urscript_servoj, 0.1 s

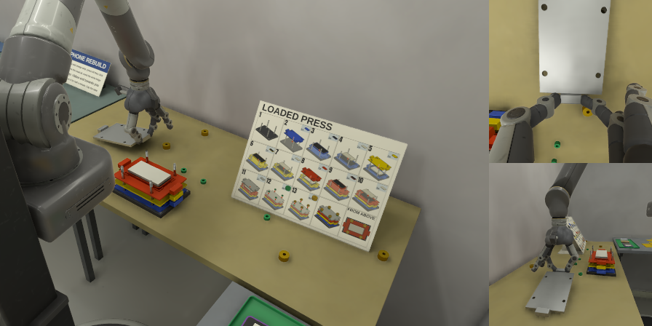R joints -25 51 -6 100 1 35 7, 583 186 60, 0 0 -100, 100 -7 0, 33, tips 0 -29 175, 30 107 171, 0 28 178, -30 99 175. Torso joints 856. Base. Camera -333 -577 794, 75 31 -58, 43 -90 7
servoj([-0.4296, 0.8833, -0.1114, 1.7383, 0.0115, 0.6109, 0.1274])
rq_move(199)
set_thumb([0.000, -0.029, 0.175])
set_index([0.030, 0.107, 0.171])
set_middle([0.000, 0.028, 0.178])
set_ring([-0.030, 0.099, 0.175])
set_torso([0.856])
set_base([0.000, 0.000, 0.0000])

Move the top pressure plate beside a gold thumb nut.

servoj([-0.4034, 0.8628, -0.1208, 1.7638, 0.0252, 0.6070, 0.1355])
rq_move(224)
set_thumb([0.000, -0.010, 0.169])
set_index([0.030, 0.109, 0.170])
set_middle([0.000, -0.001, 0.166])
